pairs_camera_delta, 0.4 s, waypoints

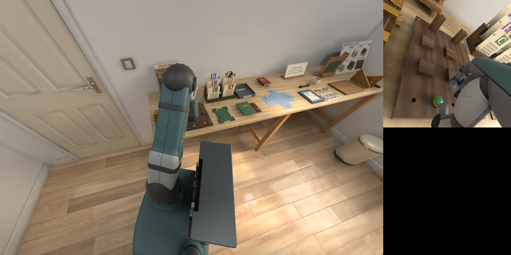R 18 -28 957, 0 62 79, 25 -76 60, 16, tips 17 25 106, 17 69 108, 7 43 74. Base. Head -82 52. Camera 774, 0 -62 -79

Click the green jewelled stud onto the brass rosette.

position x=+0 y=+16 z=+19 rotation rx=-0.1 ry=-0.4 rz=+0.1 grip=+1 thumb thumb_x=+0 thumb_y=+0 thumb_z=+0 index index_x=+0 index_y=+0 index_z=+0 middle middle_x=+0 middle_y=+0 middle_z=+0 | head pan=+0.1 tilt=-0.1
